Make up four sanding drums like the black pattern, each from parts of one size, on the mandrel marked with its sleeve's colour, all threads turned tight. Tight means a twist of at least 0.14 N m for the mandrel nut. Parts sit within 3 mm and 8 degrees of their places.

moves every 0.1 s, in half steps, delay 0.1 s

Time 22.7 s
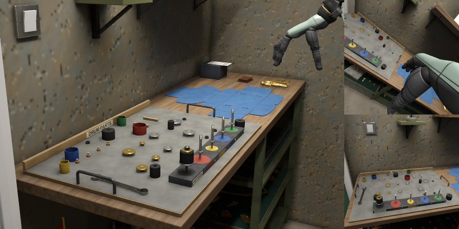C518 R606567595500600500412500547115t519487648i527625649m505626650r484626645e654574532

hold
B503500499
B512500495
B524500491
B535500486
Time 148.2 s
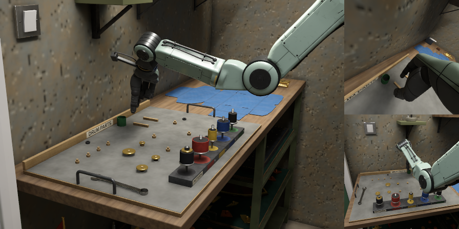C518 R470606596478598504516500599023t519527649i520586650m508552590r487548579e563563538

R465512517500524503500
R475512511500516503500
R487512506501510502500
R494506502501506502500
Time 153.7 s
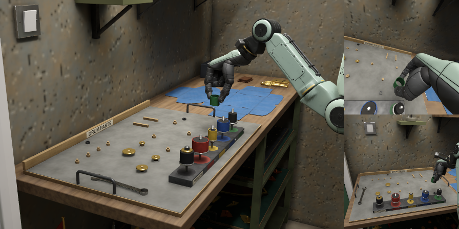C518 R541592583481597483431499572015t520532648i520579650m508553583r487549574e622587522

R562502487499474498500
R535514494499486498500t499504500
R514516498497494497500
R506510500499496498500
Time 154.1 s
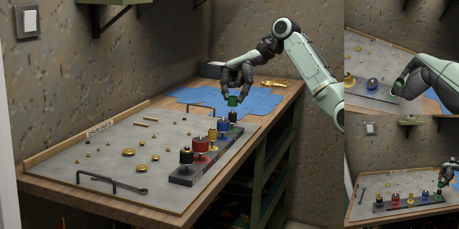C518 R553593580485597481420499560015t519532649i520579650m508553583r487549574e626587517

R501504502499498498500
hold
hold
hold
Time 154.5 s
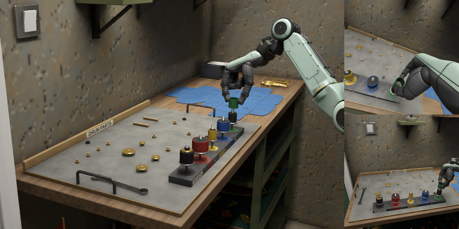C518 R553594580486597480419500559015t519532649i520579650m508553583r487549574e626587517

R500500500
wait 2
R500514500
R500528500
R500526500t501505499
R500518500
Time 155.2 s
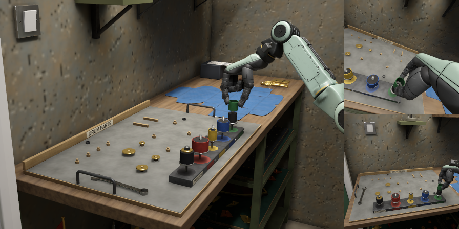C518 R553597580486597480419501559015t519532649i520579650m508553583r487549574e627587515

R500524500
R500532500
R500530500
R500526500
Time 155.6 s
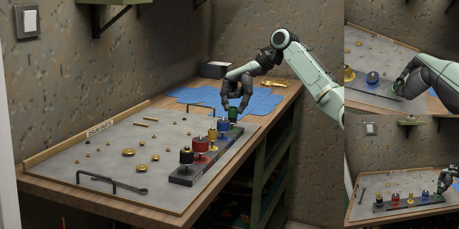C518 R553602580486597480419501559014t519532649i520579650m508553583r487549574e628587513

R502514499
hold
R500500500
hold
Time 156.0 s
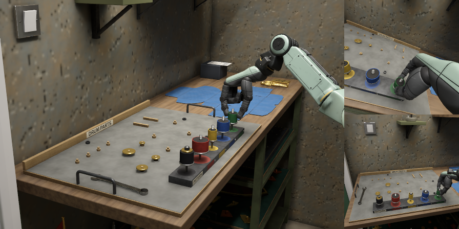C518 R553606580486597480419500559014t519532649i520579650m508553583r487549574e629587511

hold
Rt501499500i500503501
Rt501488502i499517503m500500502r500500501
Rt500472502i498533501m500499504r500499503
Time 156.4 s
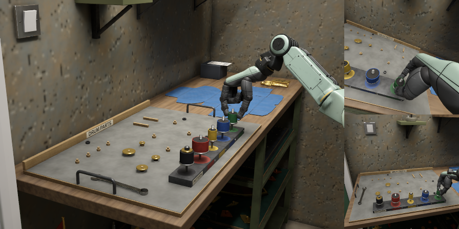C518 R553606580486597480419500559015t519532649i520580650m508553583r487549574e629587511

Rt500459499i499534499m500500506r500499505
Rt500468497i501527496m500500505r500499505
Rt500481497i501515497
hold
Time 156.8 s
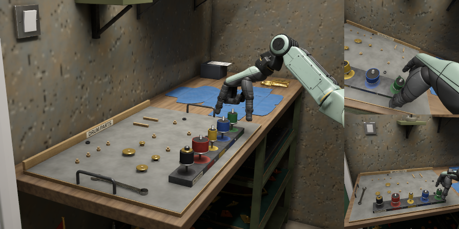C518 R553606580486597480419500559072t520494649i519618650m508553588r487548578e629587511

hold
hold
R499486498t500505501i500498501
R495470497t500509501i500494501
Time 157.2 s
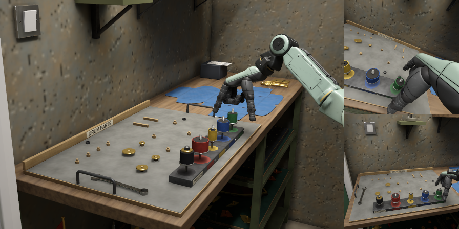C518 R553606580486597480419501559081t520488648i520624649m508553589r487548580e629587511

R484456493503496500500t500512501i500491501
R471450485502494499500t500511500i500490500
R451460476503490497500t500511500i500490500
R433476467505486496500t500510500i500490500
